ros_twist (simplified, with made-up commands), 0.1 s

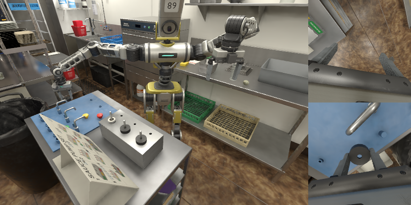R 111 -718 72, 0 0 -100, 29 -96 0, 51. L 452 199 372, 0 0 -100, 0 100 0, 110. Base. Camera 1055 -130 646, -83 4 -55, 5 100 0

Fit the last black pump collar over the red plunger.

right_twist: {linear: {x: 0.062, y: 0.066, z: 0.213}, angular: {x: -0.05, y: 0.00, z: 0.19}}
right_gripper: {position: 0.041}
left_twist: {linear: {x: 0.000, y: 0.000, z: 0.000}, angular: {x: 0.00, y: 0.00, z: 0.00}}
left_gripper: {position: 0.110}
cmd_vel: {linear: {x: 0.000, y: 0.000}, angular: {z: 0.00}}
